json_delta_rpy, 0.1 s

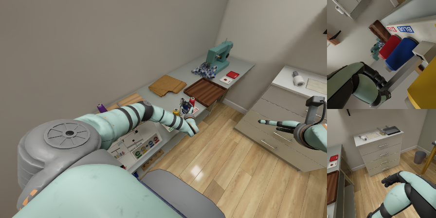R 470 -169 339, 45 59 -67, 49 -79 -36, 81, tips 13 -10 103, 18 89 104, 3 90 105. L 578 213 143, 39 92 -1, -92 39 -2, 9, tips 12 -27 104, 18 -48 106, 3 -49 106. Base. Head 32 47. Camera 83 41 684, 55 36 -76, 53 -85 -2

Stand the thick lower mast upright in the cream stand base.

{"left": {"position": {"x": -0.3, "y": 0.5, "z": -0.2}, "grip": 0.00}}
